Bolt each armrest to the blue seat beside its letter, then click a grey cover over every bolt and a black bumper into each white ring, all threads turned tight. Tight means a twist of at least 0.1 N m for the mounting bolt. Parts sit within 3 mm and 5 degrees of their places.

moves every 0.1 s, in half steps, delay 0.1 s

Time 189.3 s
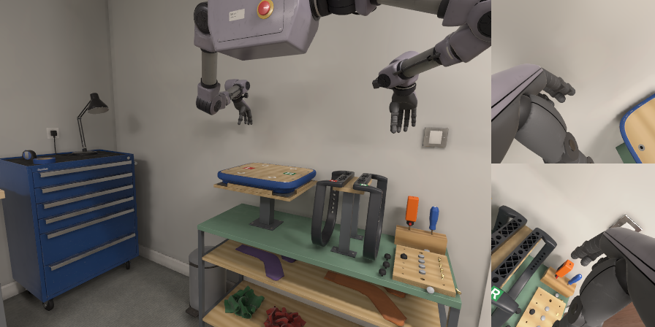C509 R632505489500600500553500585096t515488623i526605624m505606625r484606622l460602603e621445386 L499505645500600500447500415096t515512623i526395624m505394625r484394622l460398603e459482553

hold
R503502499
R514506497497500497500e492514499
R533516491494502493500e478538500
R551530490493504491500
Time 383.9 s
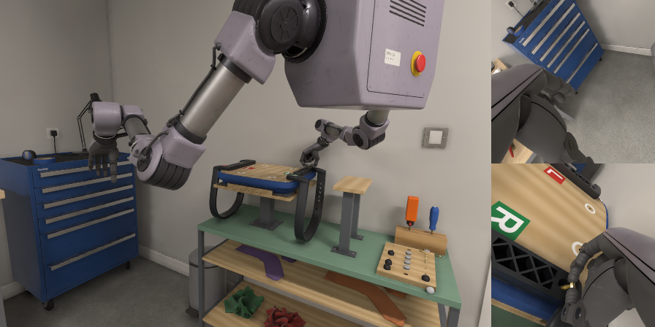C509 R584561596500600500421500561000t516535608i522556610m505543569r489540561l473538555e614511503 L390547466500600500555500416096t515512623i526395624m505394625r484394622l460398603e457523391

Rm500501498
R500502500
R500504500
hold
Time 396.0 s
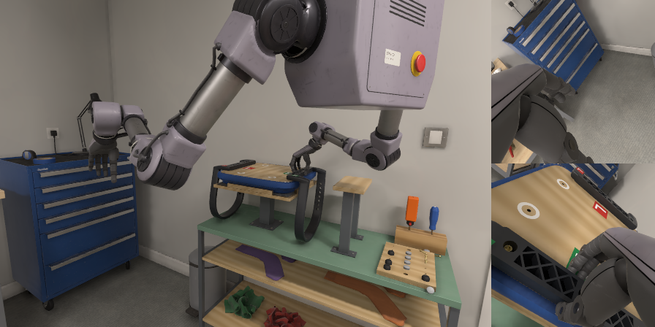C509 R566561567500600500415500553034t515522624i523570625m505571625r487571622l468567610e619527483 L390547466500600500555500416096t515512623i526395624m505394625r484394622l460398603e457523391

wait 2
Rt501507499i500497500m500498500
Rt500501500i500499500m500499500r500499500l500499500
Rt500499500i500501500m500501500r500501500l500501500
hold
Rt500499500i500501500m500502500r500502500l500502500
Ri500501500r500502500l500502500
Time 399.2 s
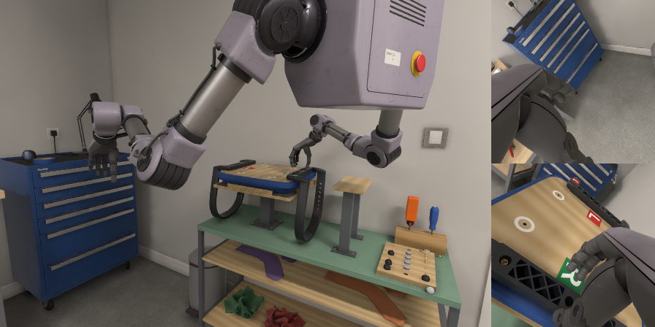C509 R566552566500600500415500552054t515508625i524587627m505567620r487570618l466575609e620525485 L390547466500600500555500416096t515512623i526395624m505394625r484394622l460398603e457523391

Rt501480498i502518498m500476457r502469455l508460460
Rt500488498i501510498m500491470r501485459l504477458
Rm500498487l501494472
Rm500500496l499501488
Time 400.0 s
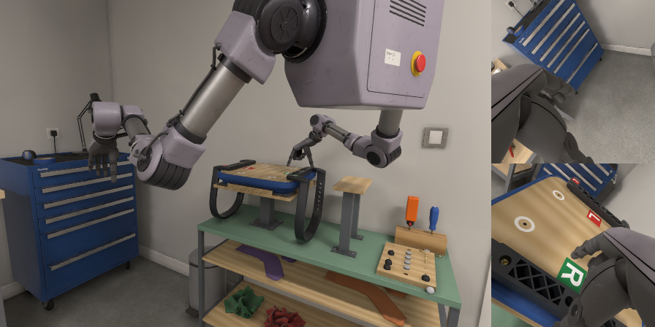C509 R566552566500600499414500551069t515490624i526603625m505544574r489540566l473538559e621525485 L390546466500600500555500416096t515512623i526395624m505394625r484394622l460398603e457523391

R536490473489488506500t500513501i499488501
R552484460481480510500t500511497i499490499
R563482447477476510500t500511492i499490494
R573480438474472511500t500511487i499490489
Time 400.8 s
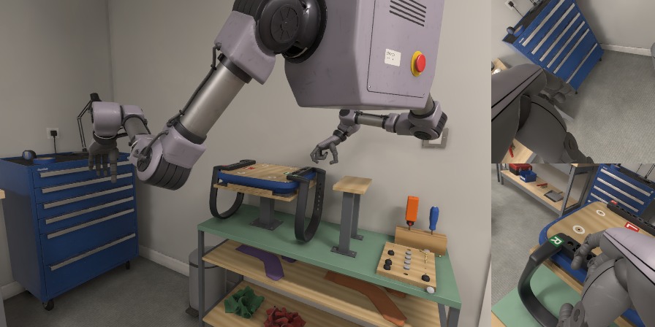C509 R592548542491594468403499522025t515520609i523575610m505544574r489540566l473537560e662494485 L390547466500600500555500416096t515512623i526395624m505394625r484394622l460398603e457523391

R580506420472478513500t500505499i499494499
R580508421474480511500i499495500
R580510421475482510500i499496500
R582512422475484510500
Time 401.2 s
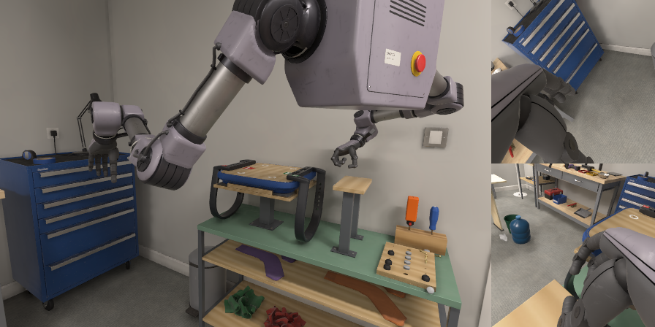C509 R609549525490586450401494509016t515525608i523567610m505544574r489540566l473537560e671474486 L390547466500600500555500416096t515512623i526395624m505394625r484394622l460398603e457523391

R584514421477486508500t500502500
R585516425480490507500t500503500
R586524428483494506500t500501500i500497499l500500499
R585534430485498505500i500500499l500500499
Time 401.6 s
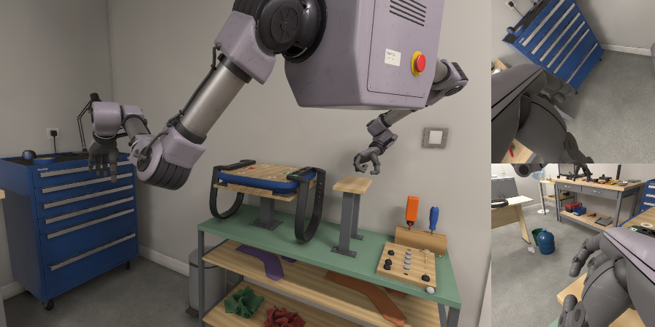C509 R626553509490577437401489503012t515527608i522564610m505544574r489540566l473537560e671461490 L390547466500600500555500416096t515512623i526395624m505394625r484394622l460398603e457523391

R584546434491504501500i500500499l500501500
R579560440499510497500t500501500i500501500l500500501
R573572451507516492500
R570582458515524489500
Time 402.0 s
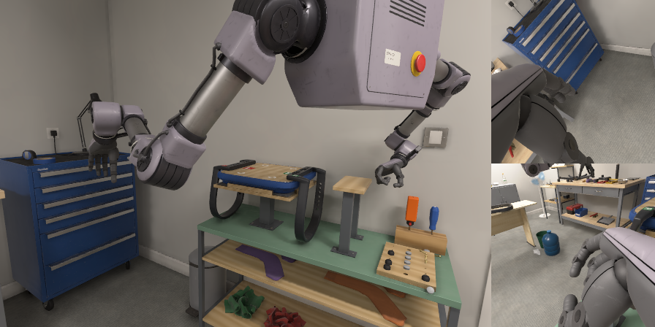C509 R643565496486577437401490510012t515527608i522564609m505544574r489540566l473538560e673464486 L390547466500600500555500416096t515512623i526395624m505394625r484394622l460398603e457523391

R564584469518528486500t500501500
R559582476519530484500
R553578480522530483500
R551576483522530483500
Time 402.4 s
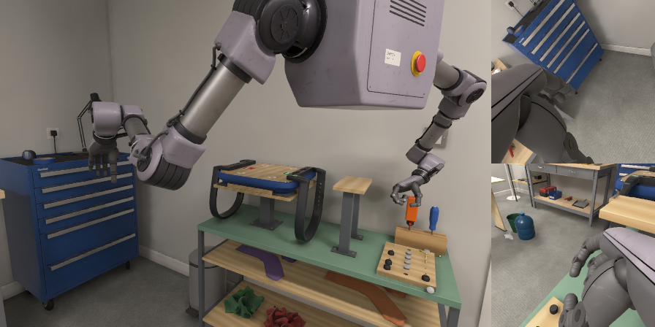C509 R655582491482586452405498531011t515528608i522564609m505544574r489540566l473537560e678472474 L390547466500600500555500416096t515512623i526395624m505394625r484394622l460398603e457523391

R546570486522528483500
R544570487522528483500
R542568486522528483500
R541568488522530483500
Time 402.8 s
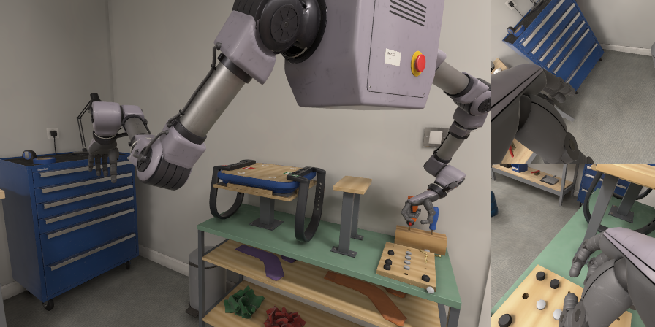C509 R665597489485594469413503550011t515528608i522564609m505544574r489540566l473537560e680481463 L390547466500600500555500416096t515512623i526395624m505394625r484394622l460398603e457523391

R539566487520530482500
R538566489520530482500
R534564490520530482500
R531560493520530482500
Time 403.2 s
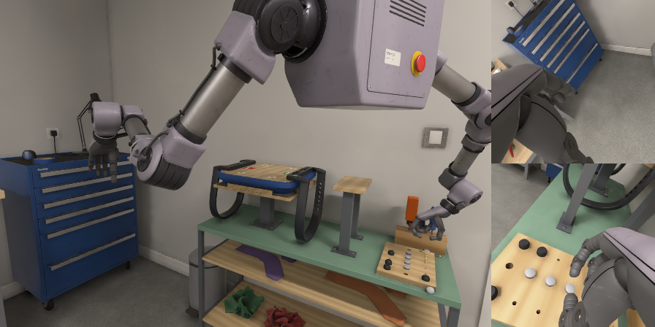C509 R673611487492599485427504568011t515528608i522564609m505544574r489540566l473537560e678491452 L390547466500600500555500416096t515512623i526395624m505394625r484394622l460398603e457523391

R528560494517530483500
R524560494517530483500
R515556499515528489500
R504548506510520497500
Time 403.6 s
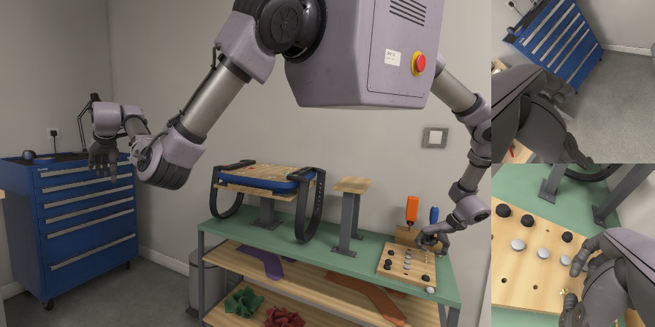C509 R679624486501600498444502583011t515528608i522564609m505544574r489540566l473537560e673502445 L390547466500600500555500416096t515512623i526395624m505394625r484394622l460398603e457523391

R497532507504512501500
R496516505
hold
hold
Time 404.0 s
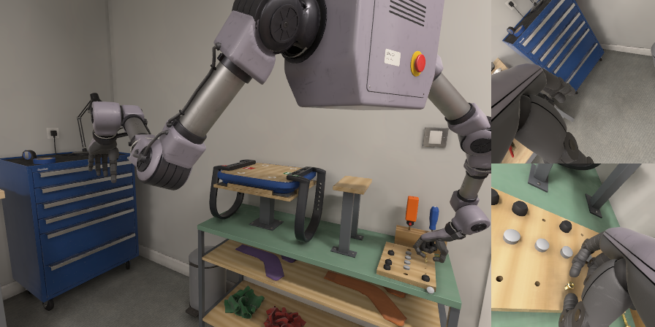C509 R678628487500600499448500585011t515528608i522564609m505544574r489540566l473537560e669507446 L390547466500600500555500416096t515512623i526395624m505394625r484394622l460398603e457523391

hold
hold
R499510513502500501500
R497520525
R496524522
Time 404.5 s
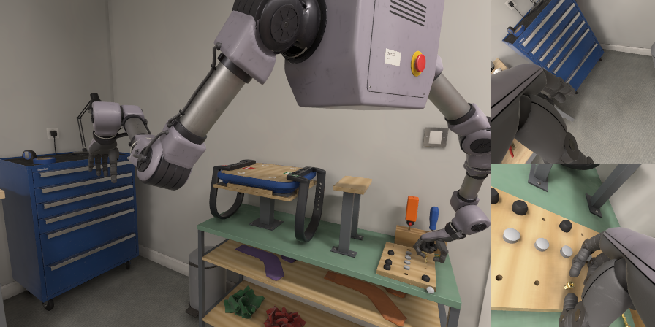C509 R678630489500600500448500585011t515528608i522564609m505544574r489540566l473537560e666510448 L390547466500600500555500416096t515512623i526395624m505394625r484394622l460398603e457523391

R498522510501500498500
R500514500
R500506500
hold
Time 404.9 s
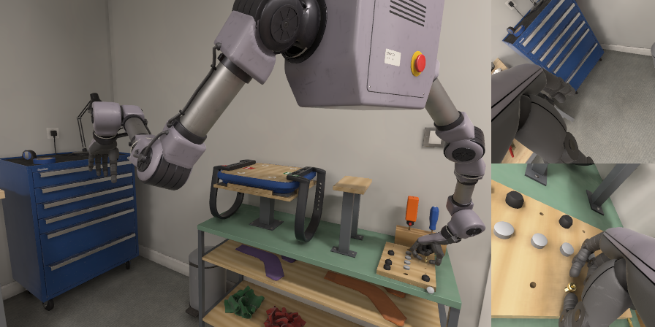C509 R677633491500600501448500585011t515528608i522564609m505544574r489540566l473537560e662514451 L390546466500600500555500416096t515512623i526395624m505394625r484394622l460398603e457523391

Rt500501500i500499500
Rt500505500i500496500
Ri500496500
R500500500i500496500
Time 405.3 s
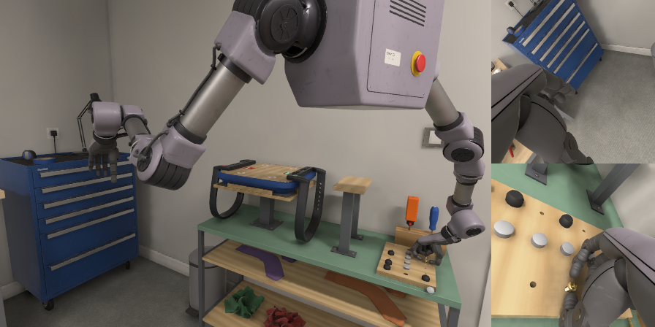C509 R678633491500600500448500585008t515530608i522562609m505544574r489540566l473537560e662514451 L390547466500600500555500416096t515512623i526395624m505394625r484394622l460398603e457523391

Rt500502500i500496500
Rt500502500i500496500
Rt500502500i500495500
Rt500503500i500495500
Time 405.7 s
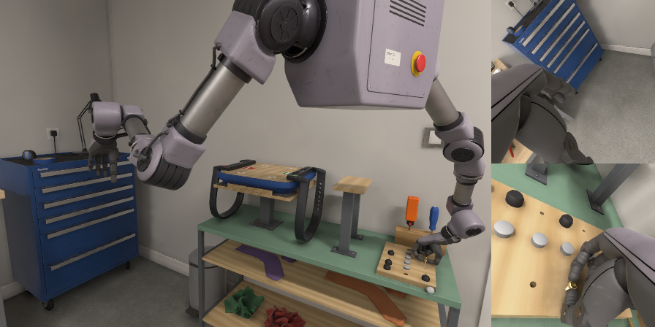C509 R678633491500600501448500585002t516534608i522557609m505544574r489540566l473537560e662514451 L390547466500600500555500416096t515512623i526395624m505394625r484394622l460398603e457523391

Rt500499500i500500499
Rt501502499i500499499m500500498r500500498l500500498
Rm500500497r500500497l500500497
Rt501503499i500497500m500500497r500500497
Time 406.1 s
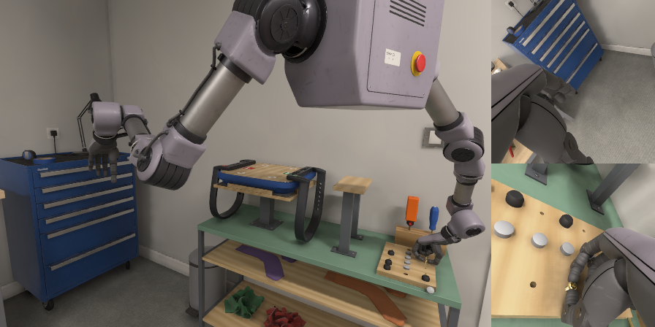C509 R678633491500600500448500585001t516534608i522556609m505544573r489540565l473537559e662514451 L390547466500600500555500416096t515512623i526395624m505394625r484394622l460398603e457523391

Rt500503499i500497499m500500497r500500497l500500498
Rm500500497r500501498l500501498
Rr500501498
R500498500
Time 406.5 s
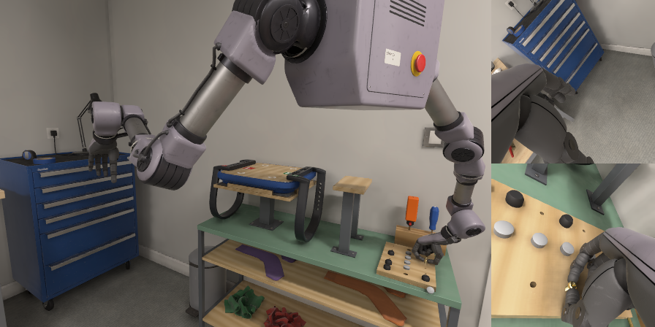C509 R677633491500600501448500585000t515534608i522556609m505544569r489540562l473538556e662514451 L390547466500600500555500416096t515512623i526395624m505394625r484394622l460398603e457523391

R500488500
R502472501
R501452509495498502500
R495440518486496503500
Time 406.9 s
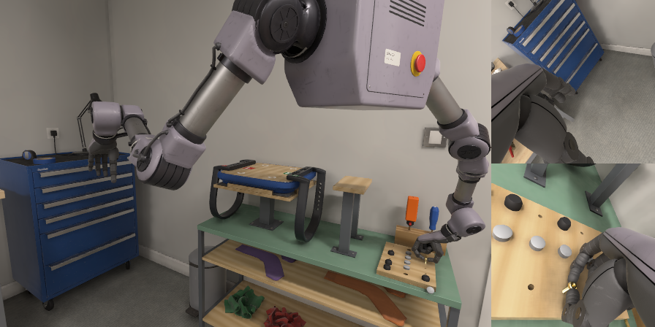C509 R678629491500600500448500585000t515534608i522556609m505544569r489541561l473538556e669507448 L390547466500600500555500416096t515512623i526395624m505394625r484394622l460398603e457523391

R494438526477496504500
R493446529473496503500
R492452531473496503500
R490454532472498500500
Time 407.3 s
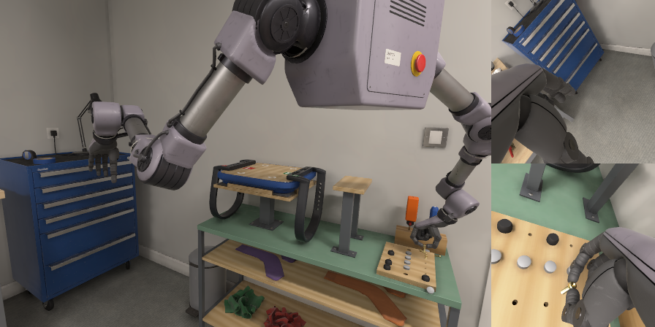C509 R676617496499599484445513583000t515534608i522556609m505544569r489541561l473538555e677494453 L390547466500600500555500416096t515512623i526395624m505394625r484394622l460398603e457523391

R490456531473500498500
R486456531472500494500
R483454532471500491500
R480452535471502487500
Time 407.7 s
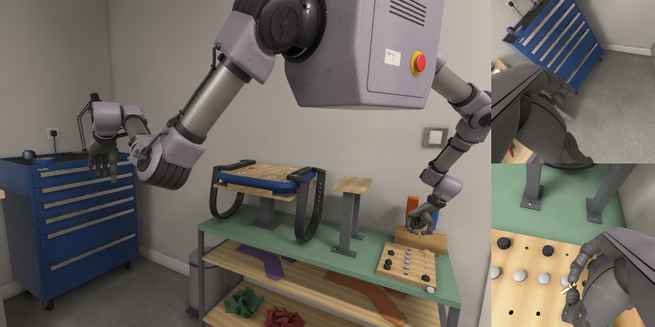C509 R674608502501594465445530578000t515535608i522556609m505544569r489541561l473538555e679485461 L390547466500600500555500416096t515512623i526395624m505394625r484394622l460398603e457523391

R477452536470504482500
R473450537472504478500
R470446538473506475500
R470444538475508471500
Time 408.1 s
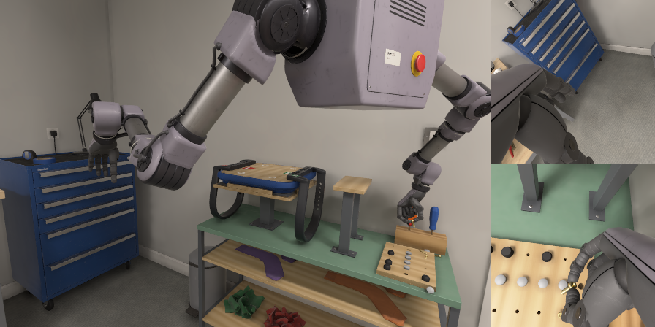C509 R669597509512583446452552570000t515535608i522556609m505544569r489541561l473538555e678478470 L390547466500600500555500416096t515512623i526395624m505394625r484394622l460398603e457523391

R473442537481510467500
R476440536483512466500
R479436537488512463500
R479432537492514465500
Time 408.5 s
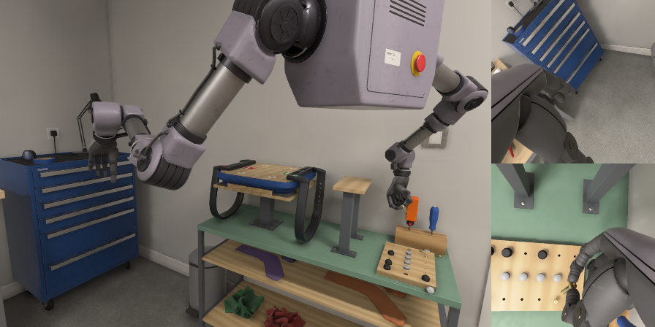C509 R664584516526570434472571565000t515535608i522556609m505544569r489541561l473538555e676475477 L390547466500600500555500416096t515512623i526395624m505394625r484394622l460398603e457523391

R478424541495514464500
R476418544498516465500
R468414550505516470500
R459414555511516476500
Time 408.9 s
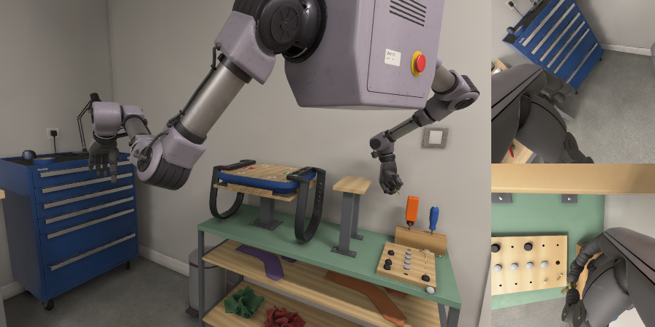C509 R659567525536561430498576565000t515535608i522556609m505544569r489541561l473538555e674474482 L390547466500600500555500416096t515512623i526395624m505394625r484394622l460398603e457523391

R449418560515514484500
R436426561520514493500
R428444560525512501500
R420456561528510506500
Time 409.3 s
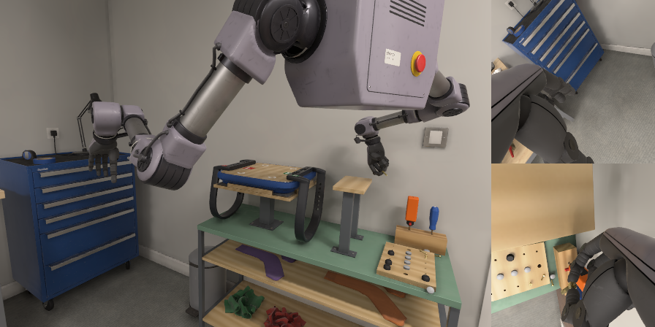C509 R648551538535567434513566574000t515535608i522556609m505544569r489541561l473538555e669485483 L390547466500600500555500416096t515512623i526395624m505394625r484394622l460398603e457523391

R412468560531510510500
R406478560532510512500
R405488558531510514500
R403492557531508514500
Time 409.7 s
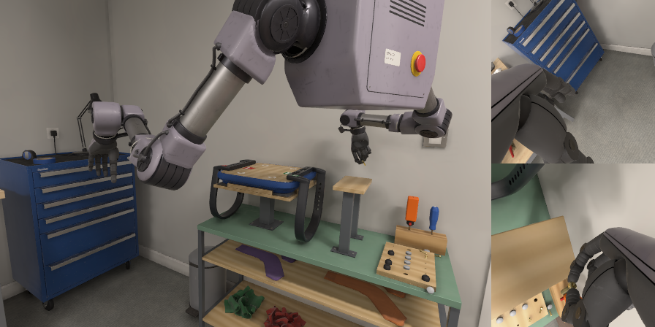C509 R629544551525582449515549586000t515535608i522556609m505544569r489541561l473538555e653506485 L390547466500600500555500416096t515512623i526395624m505394625r484394622l460398603e457523391

R400492558531508514500
R404494555529508513500
R404494553528510511500
R400494554528510511500
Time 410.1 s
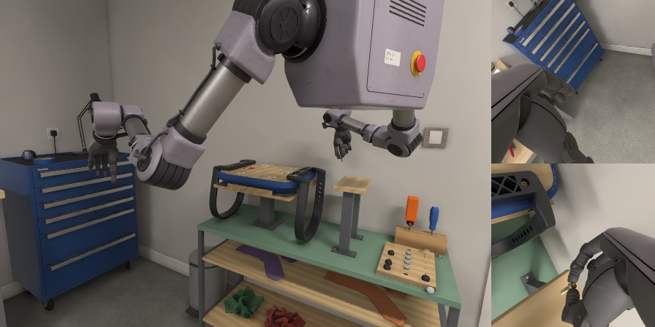C509 R609543564513593467517531594000t515535608i522556609m505544569r489541561l473538555e629519488 L390547466500600500555500416096t515512623i526395624m505394625r484394622l460398603e457523391

R401492552529508509500
R403492552527508508500
R401494550527510508500
R401492550527510508500
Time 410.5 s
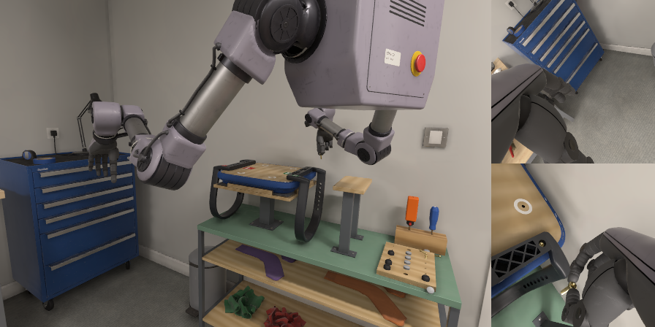C509 R587541575504599485522514596000t515535608i522556609m505544569r489541561l473538555e605524490 L390547466500600500555500416096t515512623i526395624m505394625r484394622l460398603e457523391

R416494540524508505500
R435494530518506503500
R464498516510502502500
R487500506
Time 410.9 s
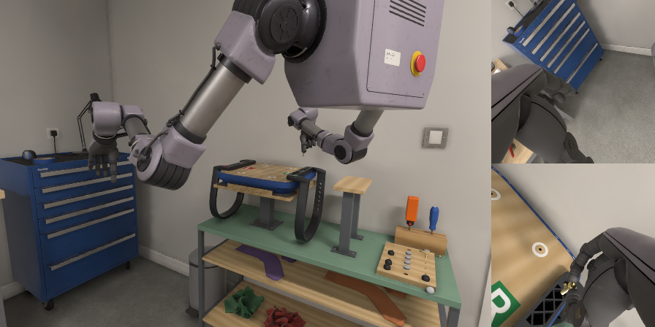C509 R570540584500600499527501596000t515535608i522556609m505544569r489541561l473538555e591523490 L390547466500600500555500416096t515512623i526395624m505394625r484394622l460398603e457523391

R502500501502500501500
R502500501
B501500501
B508498507
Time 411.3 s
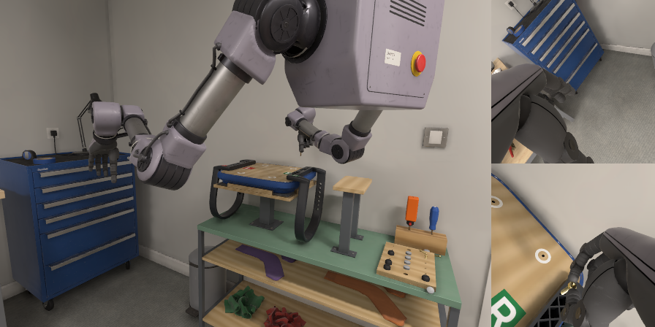C509 R570540584500600500527500596000t515535608i522556609m505544569r489541561l473538555e591523490 L390547466500600500555500416096t515512623i526395624m505394625r484394622l460398603e457523391

B522494519
B537490533
B549487543
B556485549
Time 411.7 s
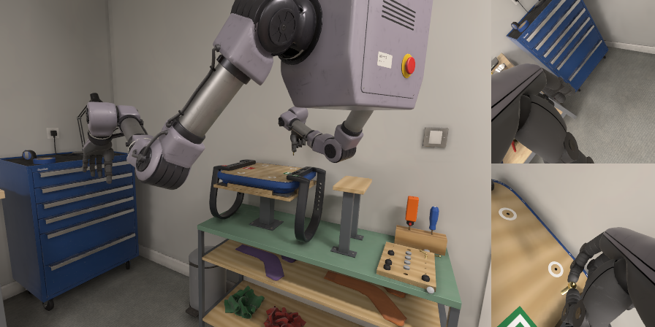C509 R554540595500600501520499598000t515535608i522556609m505544569r489541561l473538555e578523505 L383547465500600500560501420096t515512623i526395624m505394625r484394622l460398603e454523395

B555486548
B549487544
B538490534
B522494520
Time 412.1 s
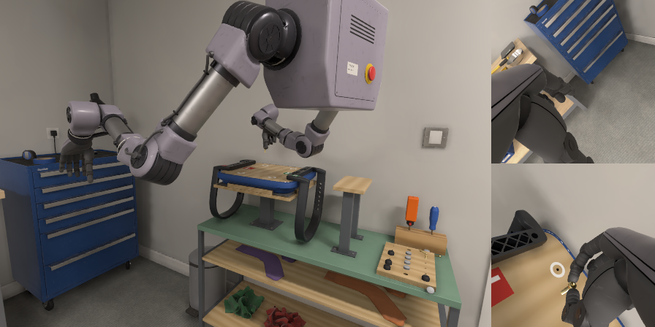C509 R520540614500600501507499600000t515535608i522556609m505544569r489541561l473538555e558523527 L367546462499600501570501429096t515512623i526395624m505394625r484394622l460398603e448523402

hold
hold
hold
hold
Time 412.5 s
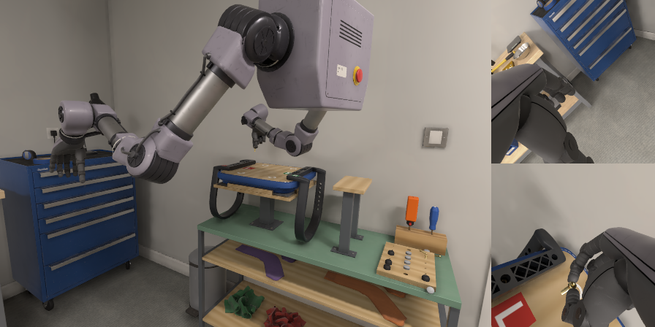C509 R515540616500600500505500600000t515535608i522556609m505544569r489541561l473538555e556523529 L365547461500600500572500430096t515512623i526395624m505394625r484394622l460398603e447523402

hold
hold
hold
hold
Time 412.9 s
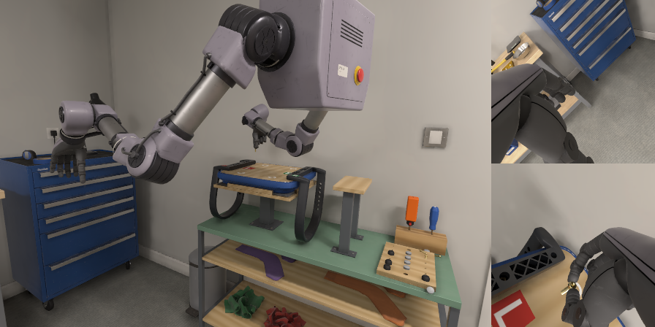C509 R515540616500600500505500600000t515535608i522556609m505544569r489541561l473538555e556523529 L365547461500600500572500430096t515512623i526395624m505394625r484394622l460398603e447523402

R497504518
R494510538
R490520565
R488530586
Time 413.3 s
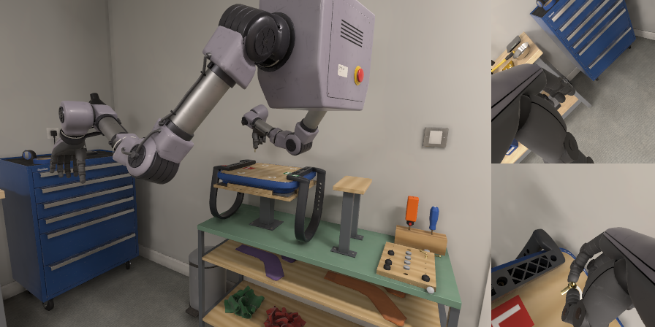C509 R514542621500600500505500600000t515535608i522556609m505544569r489541561l473538555e553519533 L365547461500600500572500430096t515512623i526395624m505394625r484394622l460398603e447523402

R489534594
R490536588
R495540558
R499542525
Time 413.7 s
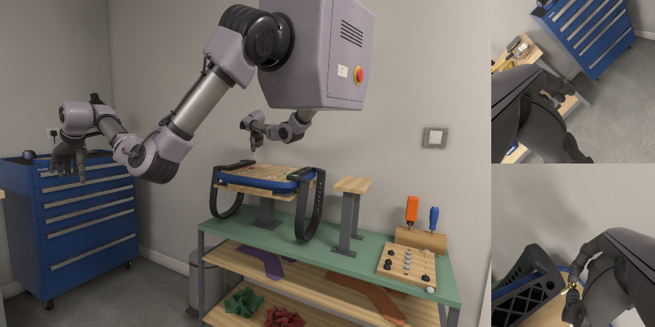C509 R511549640500600499505501600000t515535608i522556609m505544569r489541561l473538555e546507543 L365547461500600500572501430096t515512623i526395624m505394625r484394622l460398603e447523402

R502532505
hold
hold
hold
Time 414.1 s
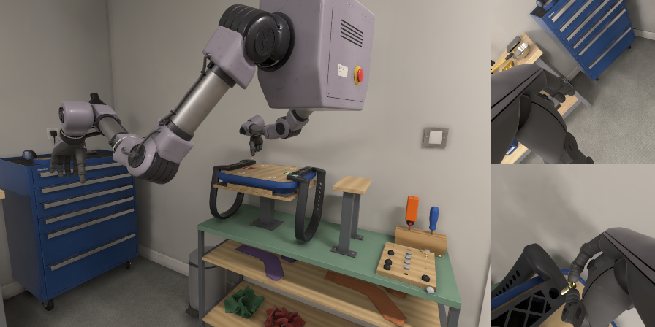C509 R511554641500600500505500600000t515535608i522556609m505544569r489541561l473538555e546507543 L365547461500600500572500430096t515512623i526395624m505394625r484394622l460398603e447523402

R500500500
hold
R498500499
R493508497500500504500
R487516495498502510500
R491524495499502508500
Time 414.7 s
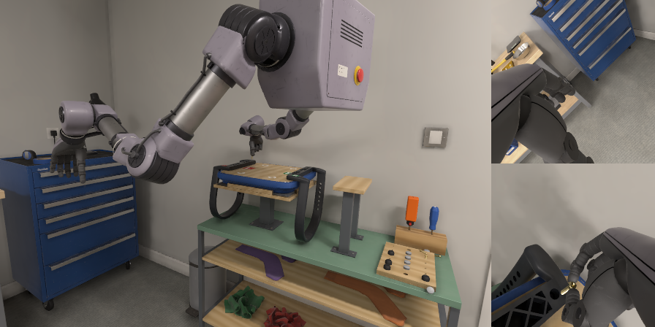C509 R510555641498600500505500600000t515535608i522556609m505544569r489541561l473538555e546507542 L365547461500600500572500430096t515512623i526395624m505394625r484394622l460398603e447523402

R496526499
R500520500
R501510503
R501506503
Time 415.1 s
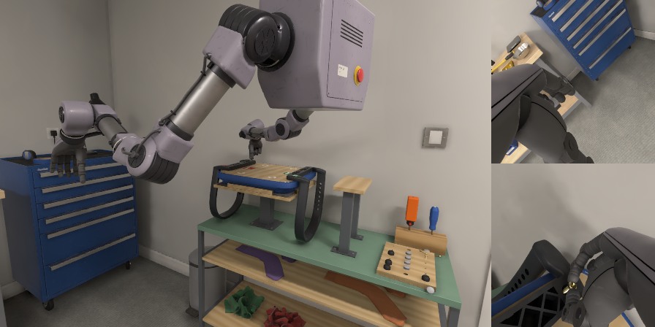C509 R509559640495600500506500600000t515535608i522556609m505544569r489541561l473538555e546507542 L365547461500600500572500430096t515512623i526395624m505394625r484394622l460398603e447523402

R502506501t501502500
Rt500501500i500499500
Rt500499500i500501500
hold
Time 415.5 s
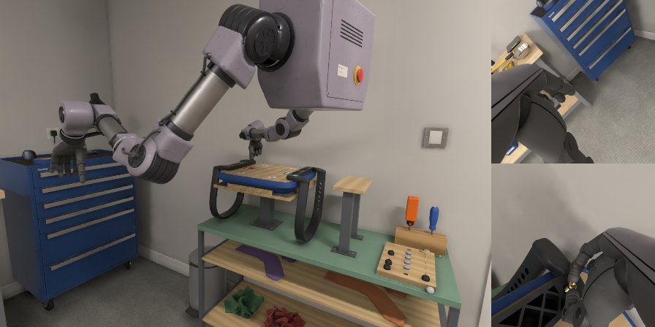C509 R510560641495600500506500600000t515534609i522556610m505544569r489541561l473538555e546507542 L365547461500600500572500430096t515512623i526395624m505394625r484394622l460398603e447523402

Rt500499500i500501500
Rt500499500i500501500
Rt500497500i500503500
Rt500496500i500504500
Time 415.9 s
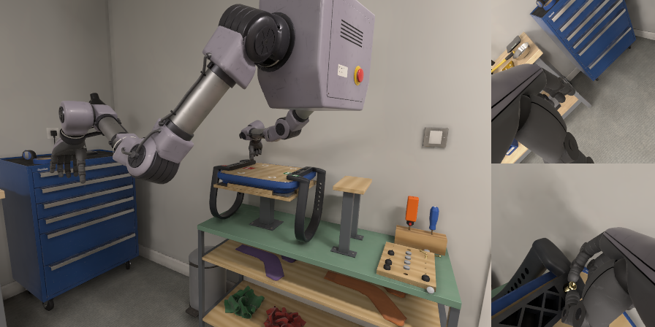C509 R510560641495600500506500600003t515533609i522557610m505544569r489541561l473538555e546507542 L365547461500600500572500430096t515512623i526395624m505394625r484394622l460398603e447523402

Ri500505500m500500502r500500502l500500502
Rt500499500m500500504r500499504l500499503
Rm500500504
Rm500500503r500500503l500500502
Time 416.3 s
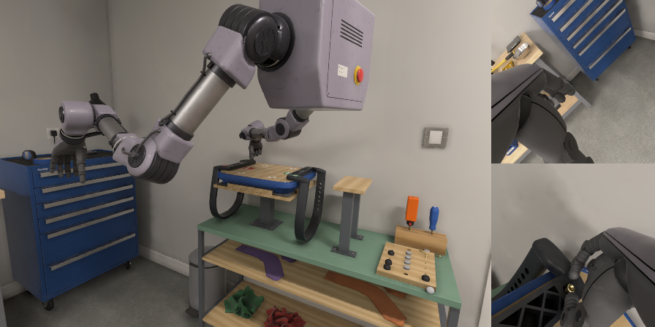C509 R510560641495600500506500600009t515530609i522562610m505543571r489540564l473538558e546507542 L365547461500600500572500430096t515512623i526395624m505394625r484394622l460398603e447523402

Rm500500502r500500502l500500501
Rt501500500l500500501
hold
hold
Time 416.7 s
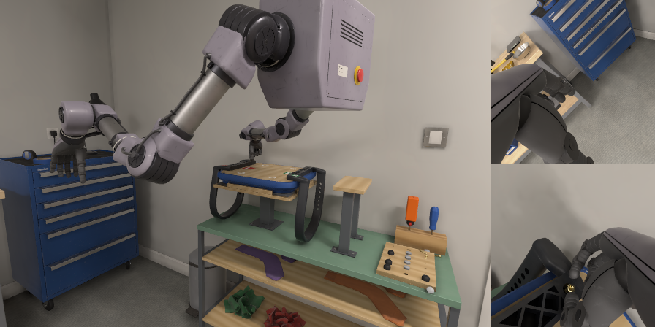C509 R510560641495600500506500600008t515530609i522563610m505543574r489540566l473538559e546507542 L365547461500600500572500430096t515512623i526395624m505394625r484394622l460398603e447523402

hold
hold
hold
hold
